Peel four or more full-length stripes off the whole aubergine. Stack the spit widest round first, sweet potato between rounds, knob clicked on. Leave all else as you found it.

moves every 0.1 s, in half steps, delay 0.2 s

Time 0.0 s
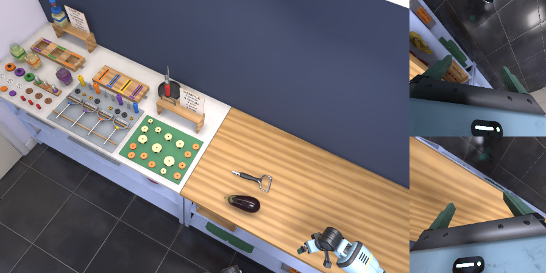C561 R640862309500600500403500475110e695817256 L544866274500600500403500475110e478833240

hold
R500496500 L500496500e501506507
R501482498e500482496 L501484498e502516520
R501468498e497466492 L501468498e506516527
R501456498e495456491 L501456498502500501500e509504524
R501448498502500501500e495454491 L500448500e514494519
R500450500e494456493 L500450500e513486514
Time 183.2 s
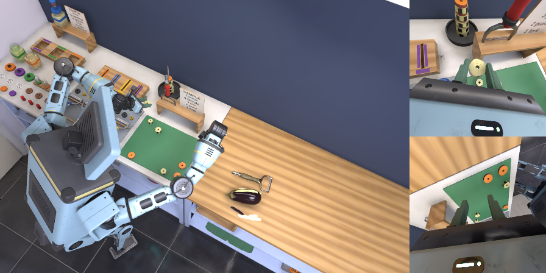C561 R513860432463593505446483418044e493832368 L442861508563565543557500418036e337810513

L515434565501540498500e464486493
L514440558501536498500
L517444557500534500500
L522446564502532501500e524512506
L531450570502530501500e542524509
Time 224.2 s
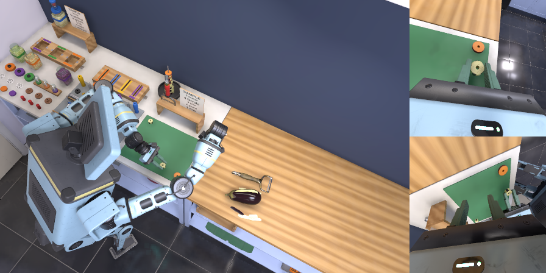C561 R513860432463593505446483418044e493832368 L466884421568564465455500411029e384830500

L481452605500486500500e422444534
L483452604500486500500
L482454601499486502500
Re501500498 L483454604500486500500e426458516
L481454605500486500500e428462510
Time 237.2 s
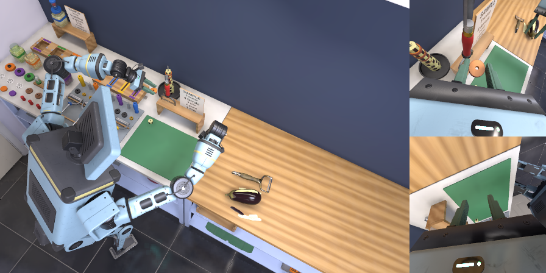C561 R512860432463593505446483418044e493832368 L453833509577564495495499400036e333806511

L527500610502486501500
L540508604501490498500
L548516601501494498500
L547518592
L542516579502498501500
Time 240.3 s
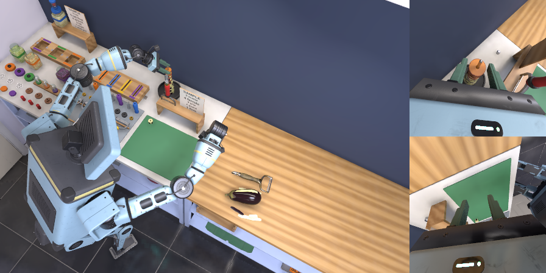C561 R513860433463593505446483418044e493832368 L469849552577564504506499400046e359819511

L492492499
L482486497
L462476488
L446476474500500500495
L446494448
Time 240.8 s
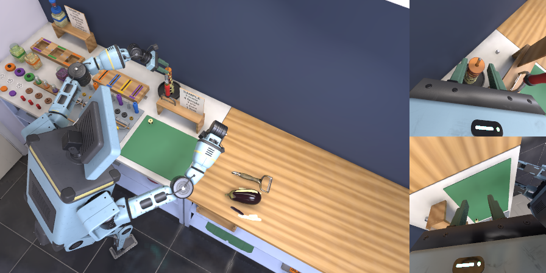C561 R513860432463593505446483418044e493831368 L464846550577564504506499400046e354817512

L453518423500500500496
L457532412500494500500
L461534413499488502500e437480495
L469534426499480502500e457478493
L474532439499472502500e476484494
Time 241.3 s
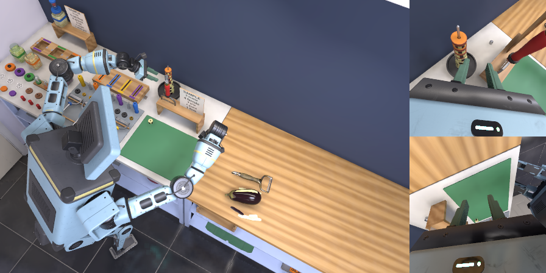C561 R513860432463593505446483418044e493832368 L451850532576564509511500401038e332813513

L480532446498468499500
L484536452498466499500
L487538455499462502500
L488540453500458500500
L490550448500450500500
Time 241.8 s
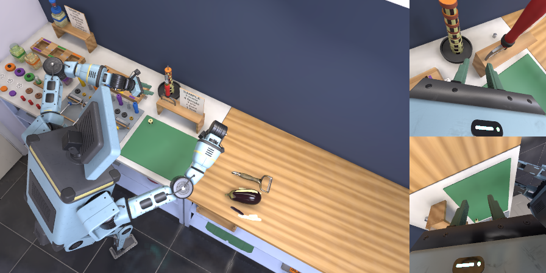C561 R512860432463593505446483418044e493832368 L445859517570565531541500409038e331812513

L490566441500442500500e601506498
L494572439500438500500e632512487
L498574440500436500500e641526480
L497568446500442500500e630538471
L495562452500450500500e607540468
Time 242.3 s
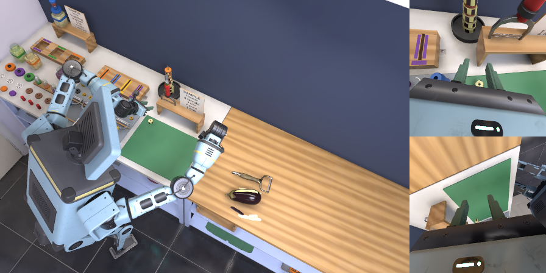C561 R513860432463593505446483418044e493832368 L442877501545564562581500442038e359816511

L494546465500464500500
L497528477502478501500
L498512490500488500500
L499504497500496500500
hold
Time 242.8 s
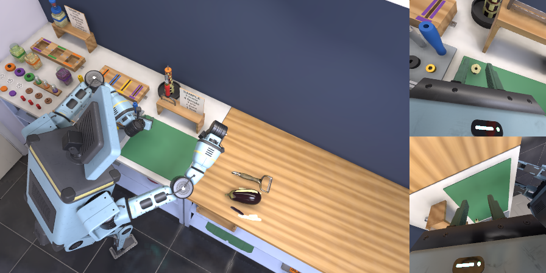C561 R513860432463593505446483418044e493832368 L441887493525564573595499468038e377823504

L500500500
hold
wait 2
L501512507
L505524513
L505532513
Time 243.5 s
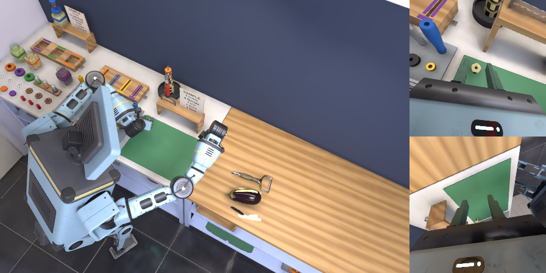C561 R513860432463593505446483418044e493832368 L441888493525564573595500468038e377824504

L504536511
L501534507
L501526503500500500495
L501514498
L501504498500500500495
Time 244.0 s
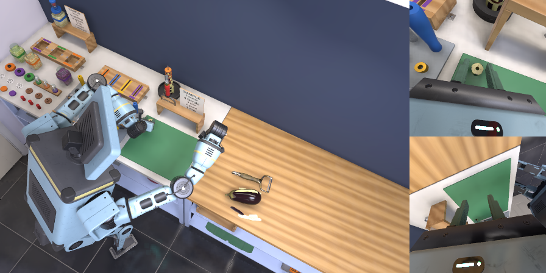C561 R513860432463593505446483418044e493832368 L442897496524564573595500468035e378829504

L500500500500500500495
L500500500500500500495
L499500502500500500495
hold
L500500500500500500495
